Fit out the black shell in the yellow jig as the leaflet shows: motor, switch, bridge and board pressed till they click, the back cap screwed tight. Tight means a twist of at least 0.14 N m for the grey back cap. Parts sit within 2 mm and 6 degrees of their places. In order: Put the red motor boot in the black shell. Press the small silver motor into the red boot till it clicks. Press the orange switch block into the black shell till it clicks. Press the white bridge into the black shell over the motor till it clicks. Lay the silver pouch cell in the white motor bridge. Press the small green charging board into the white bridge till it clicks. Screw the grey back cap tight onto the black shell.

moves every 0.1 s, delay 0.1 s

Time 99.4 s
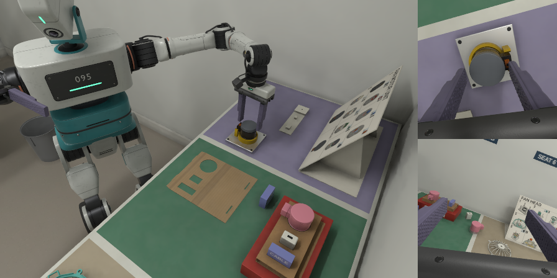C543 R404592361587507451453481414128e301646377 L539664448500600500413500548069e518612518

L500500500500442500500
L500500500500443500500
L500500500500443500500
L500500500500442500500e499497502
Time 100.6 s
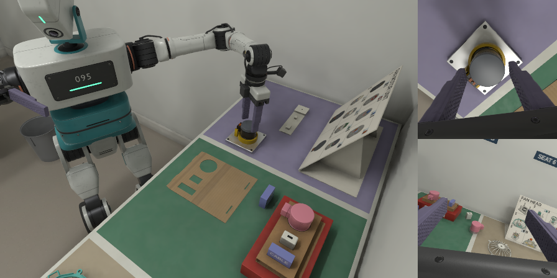C543 R403592361587507451453481414128e301646377 L539664448500600500551500414069e518613519

L500499500500442500500
L500500501500448500500
L500501500500457500500
L500500500500471500500
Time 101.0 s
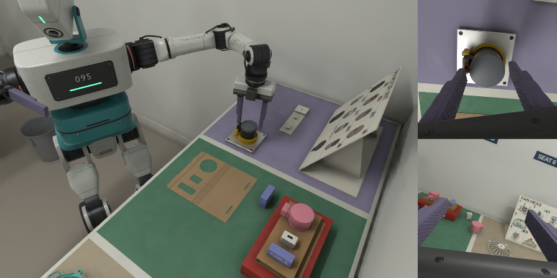C543 R404592361587507451453481414128e301646377 L539664448500600500598500478069e518613519

L500500500500487500500
hold
hold
L499502500
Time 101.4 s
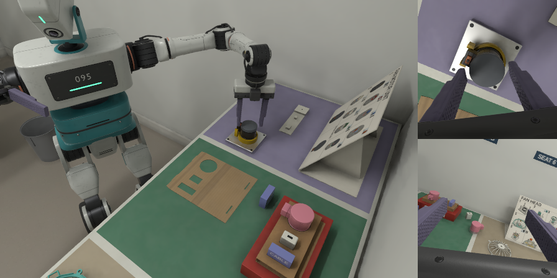C543 R404592361587507451453481414128e301646377 L539664448500600500600500497069e518613519

L499503500
L500503500
L500502500
hold
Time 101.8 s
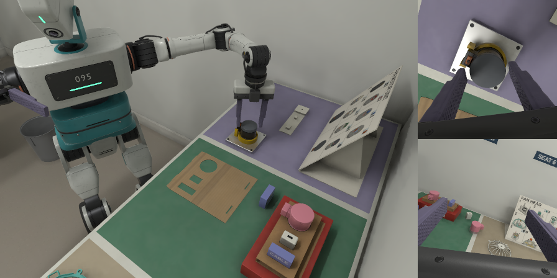C543 R404592361587507451453481414128e301646377 L539665448500600500600500497069e518613519

hold
L500500500500500500481
hold
hold
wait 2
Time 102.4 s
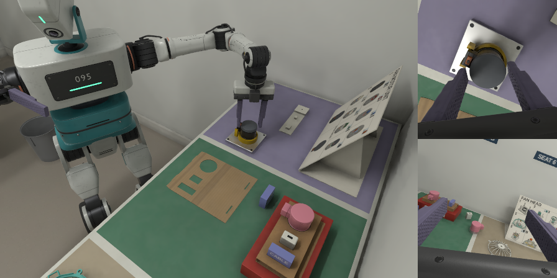C543 R404592361587507451453481414128e301646377 L539666448500600500600500497059e518613519

hold
L500500500500502500500
L500500500500513500500e500497499
L500500500500527500500
L500500500500540500500
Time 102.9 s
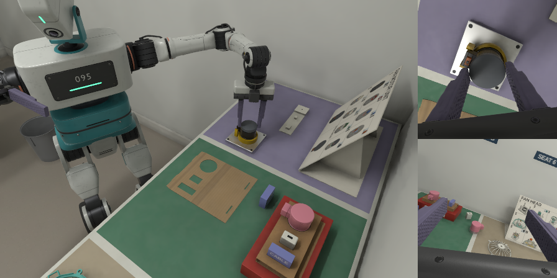C543 R404592361587507451453481414128e301645377 L539666448500600500599500483059e517612519

L500500500500549500500
L500500500500553500500
L500500500500554500500
L500500500500554500500e499497501
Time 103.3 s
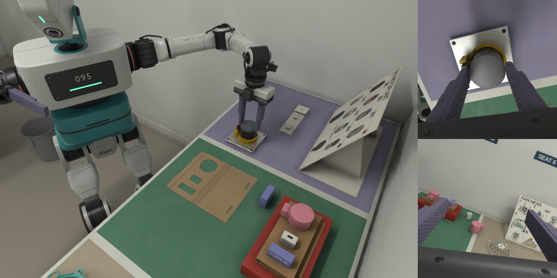C543 R404592361587507451453481414128e301646377 L539666448500600500561500421059e518613519

L500500500500553500500
L500500500500553500500
L500500500500554500500
L500500500500554500500
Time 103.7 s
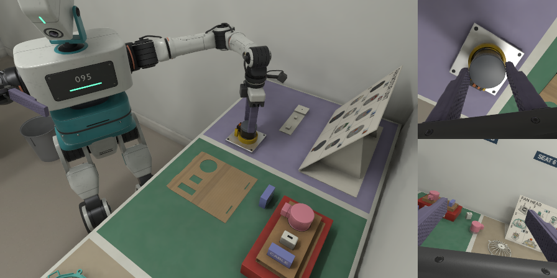C543 R404592361587507451453481414128e301646377 L539666448500600500485500401059e518613519

L500500500500554500500
L500500500500553500500
L500500500500553500500
L500500500500554500500e499497502
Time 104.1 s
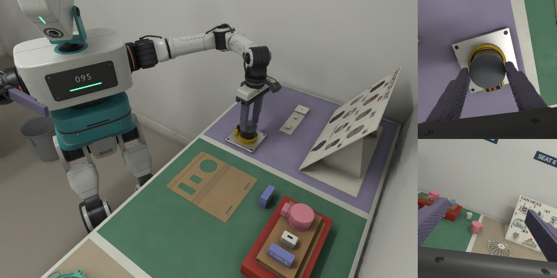C543 R404592361587507451453481414128e301646377 L539666448500600500418500443059e518613519

L500500500500554500500
L500500500500554500500
L500500500500553500500
L500500500500553500500
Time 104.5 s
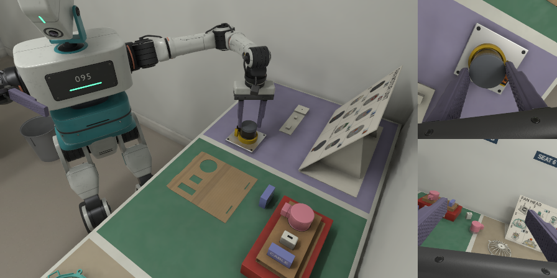C543 R404592361587507451453481414128e301646377 L539666448500600500402500520059e518613519

L500500500500554500500
L500500500500554500500
L500500500500553500500
L500500500501553500500e500497498
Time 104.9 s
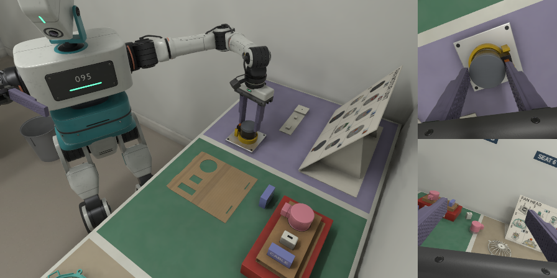C543 R404592361587507451453481414128e301645377 L539666448500600500447500585059e518614519

L500500500501554500500
L500500500500554500500
L500500501500554500500
L500500500500554500500
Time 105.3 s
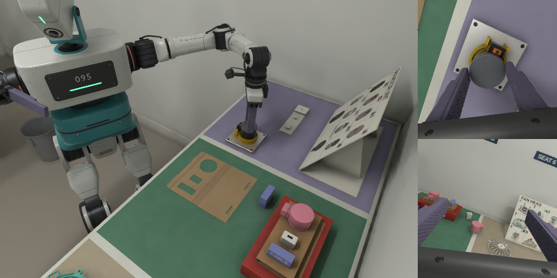C543 R404592361587507451453481414128e301645377 L539666448500600500525500597059e518613519

L500500500500552500500
L500500500500544500500
L500500500500534500500
L500500500500519500500e500497499
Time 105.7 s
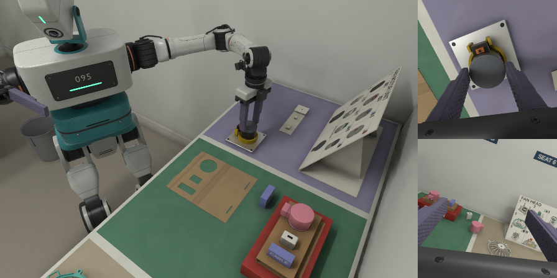C543 R404592361587507451453481414128e301645377 L539666448500600500582500557059e518614519

L500500500500507500500
hold
hold
L500500500500500500514
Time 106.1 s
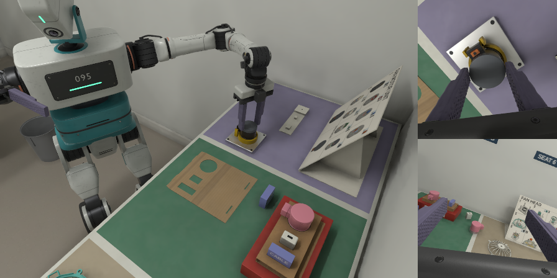C543 R404592361587507451453481414128e300645377 L539666448500600500588500547059e518613519

L500500500500500500510
hold
hold
hold
hold
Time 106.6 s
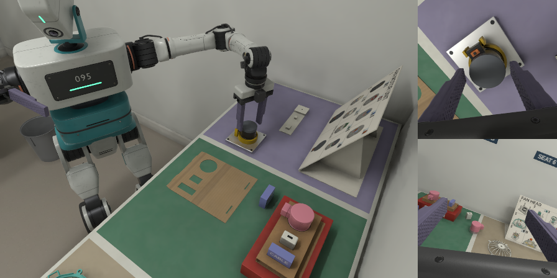C543 R404592361587507451453481414128e300645377 L539666448500600500588500547069e518613519

L500499500500497500500
L500498500500486500500
L500497500500474500500
L500497500500461500500
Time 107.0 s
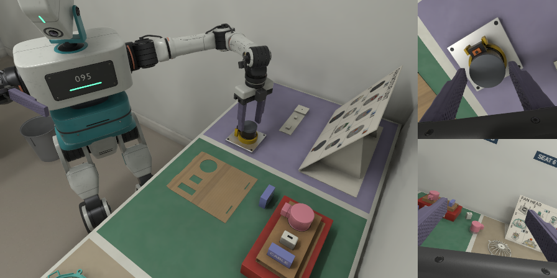C543 R404592361587507451453481414128e300645377 L539665448500600500577500564069e518613519

L500497500500452500500
L500499500500448500500
L500500500500449500500
L500500500500456500500e499496501
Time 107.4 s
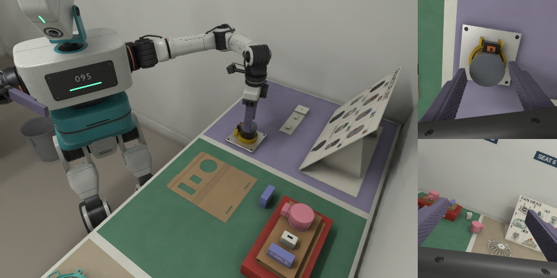C543 R404592361587507451453481414128e300645377 L539665448500600500513500599069e518613519

L500500500500466500500
L500499499500481500500
hold
hold
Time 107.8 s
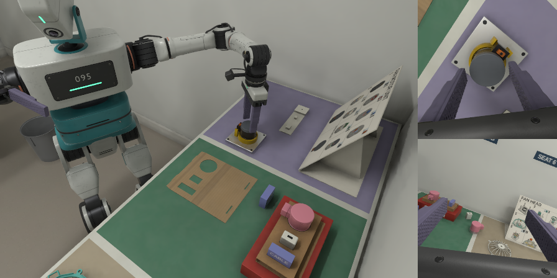C543 R404592361587507451453481414128e301645377 L539665448500600500481500598069e518612518

hold
L500502500
L499504500
hold
L500502500
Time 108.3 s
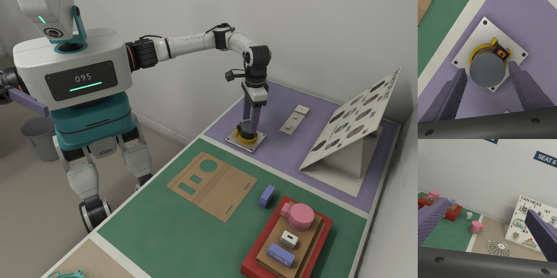C543 R404592361587507451453481414128e301645377 L539666448500600500481500598069e518613519

hold
L500500501500500500481
hold
hold
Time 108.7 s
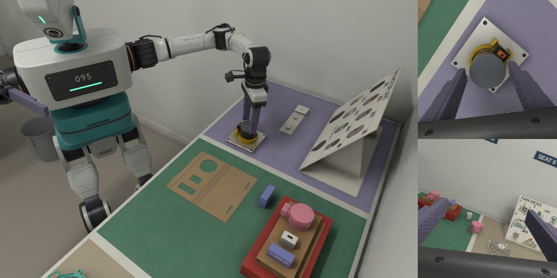C543 R404592361587507451453481414128e301645377 L539666448500600500481500598069e518613519

hold
hold
hold
L500500500500511500492
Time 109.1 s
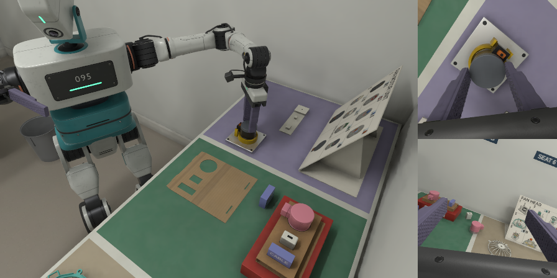C543 R404592361587507451453481414128e301645377 L539666448500600500481500598057e518613519

L500500500500531500500
L500501500500544500500
L500501500500548500500
L500501500500544500500
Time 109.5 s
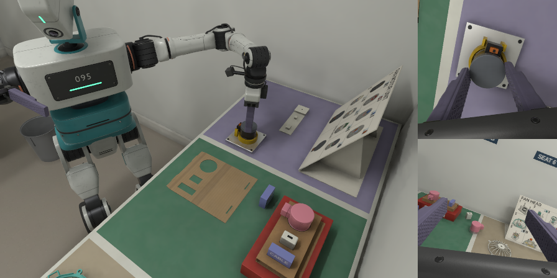C543 R403592361587507451453481414128e301645377 L539666448500600500538500593057e518613519

L500500500500534500500
L500500500500528500500
L500500500500526501500
L500500500500520501500
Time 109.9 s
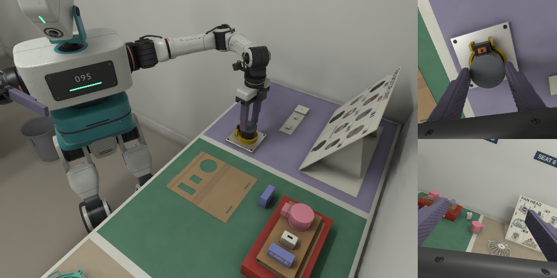C543 R403592361587507451453481414128e301645377 L539666448500600500575500566057e518614519

L500500499500510500500
hold
hold
hold
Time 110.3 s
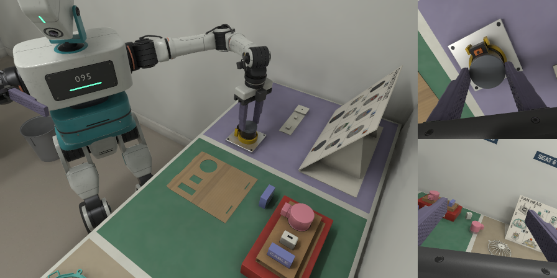C543 R403592361587507451453481414128e301645377 L539666448500600501580500559058e518614519

L500501500500500500514
L500501500500500500512
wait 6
L501500500
L501499500
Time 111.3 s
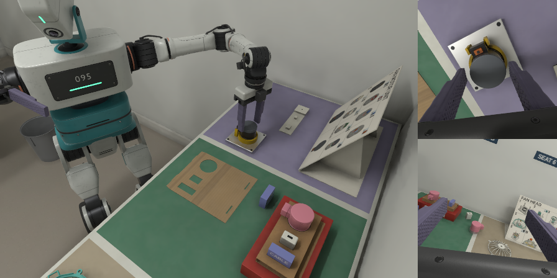C543 R404592361587507451453481414128e301645377 L539666448500600500580500559070e518614519

hold
hold
L500500500500500500481
hold
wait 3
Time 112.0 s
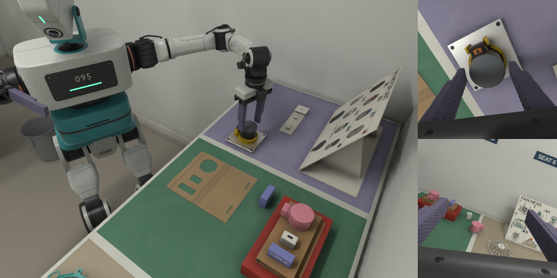C543 R404592361587507451453481414128e301645377 L539666448500600500580500559060e518614519

hold
L500500500500501500500
L500500500500505500492
L500500500500508500500
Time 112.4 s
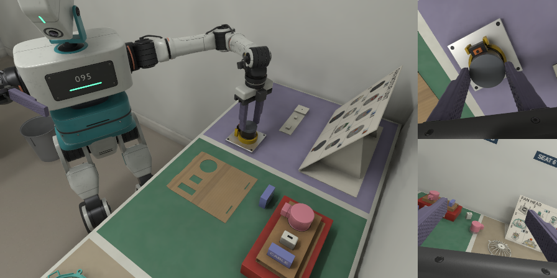C543 R404592361587507451453481414128e301645377 L539666448500600500582500557057e518614519

L500500501500507500500
hold
hold
L501501501500501500514
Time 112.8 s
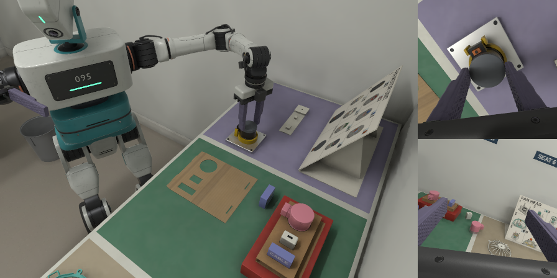C543 R403592361587507451453481414128e301645377 L539666448500600500585500553057e518614519

L501501501500501500512
hold
hold
hold
L500500500
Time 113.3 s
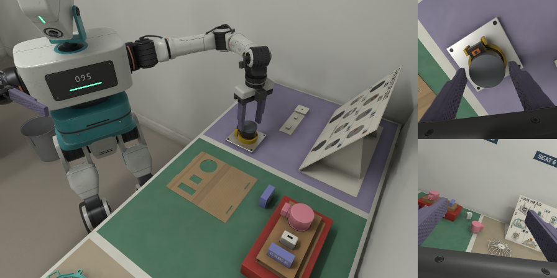C543 R404592361587507451453481414128e301645377 L539666449500600500585500552069e518614519

hold
hold
L499500499500500500483
hold
L499500500500503500500
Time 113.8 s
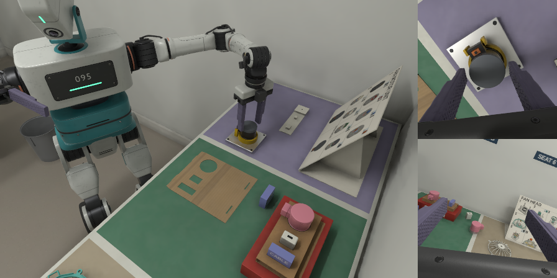C543 R404592361587507451453481414128e301645377 L539666448500600500585500552069e518614519

L500500500500507500500
L500500500500508500500
L500500500500508500500
L500500500
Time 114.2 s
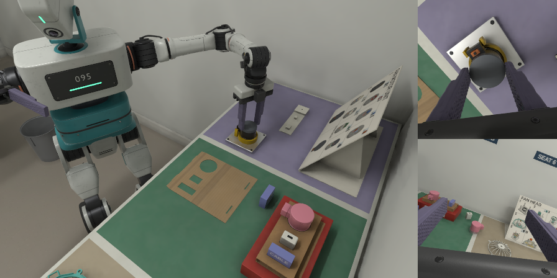C543 R403592361587507451453481414128e301645377 L539666448500600500590500544058e518614519

L500500500500503500494
hold
hold
L500500500500500500514
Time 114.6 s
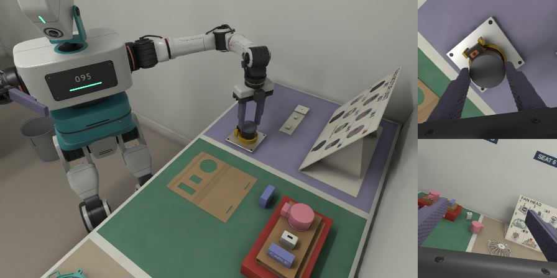C543 R404592361587507451453481414128e301645377 L539666448500600500591500542058e518614519

L500500500500500500511
hold
hold
hold
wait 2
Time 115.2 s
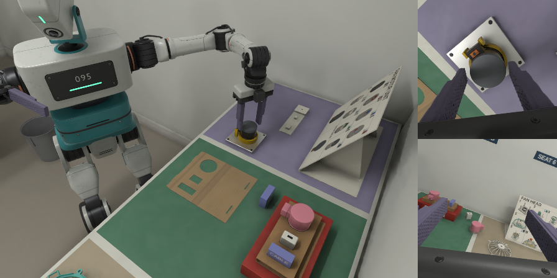C543 R404592361587507451453481414128e301645377 L539666448500600500591500541069e518614519

hold
L500489500e500493497
L500475500
L501462503497498495500
L502457508494495491521
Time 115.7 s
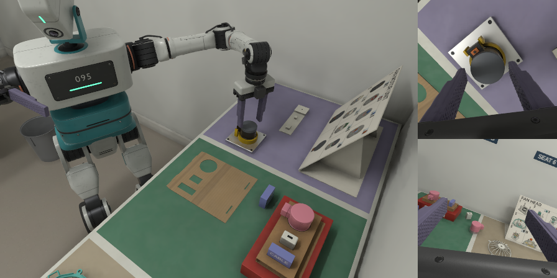C543 R404592361587507451453481414128e301645377 L539658448501600499591499542069e517611519

L505459520492488490500
L509466532492481491500
L512480541492476493500
L513492545492474496500
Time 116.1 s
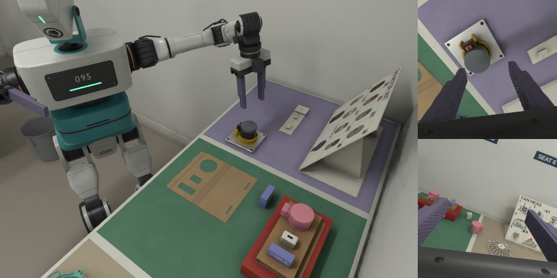C543 R404592361587507451453481414128e301646377 L542642459517598490579492561077e514615531

L513498546491475498500
L512500543491477498500
L510501534493481497500
L507501524495486497500
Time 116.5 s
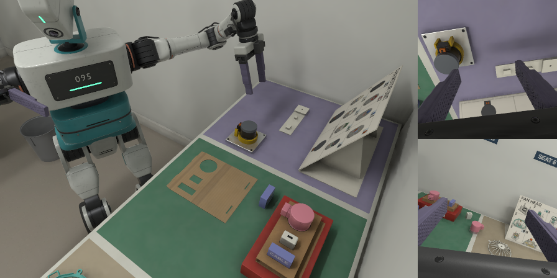C543 R404592361587507451453481414128e301646377 L547641478526595484551500586090e506625544

L504500512498493498500
hold
L500500500
hold
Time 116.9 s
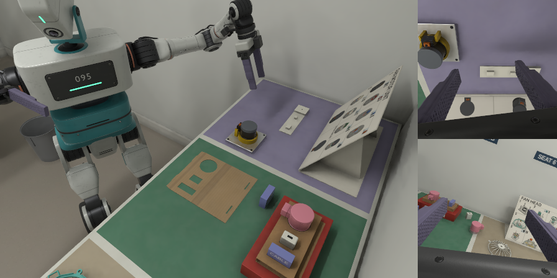C543 R404592361587507451453481414128e301645377 L549641483530594484543502590090e505626546

hold
hold
hold
hold
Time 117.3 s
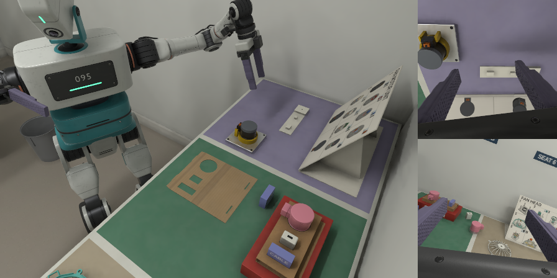C543 R404592361587507451453481414128e301645377 L549641483530594484543501590090e505626546

hold
hold
hold
hold
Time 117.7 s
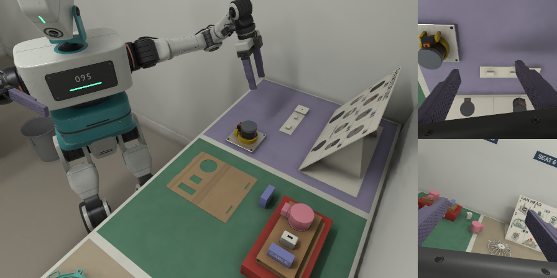C543 R404592361587507451453481414128e301645377 L549641483530594484543501590090e505626546

done
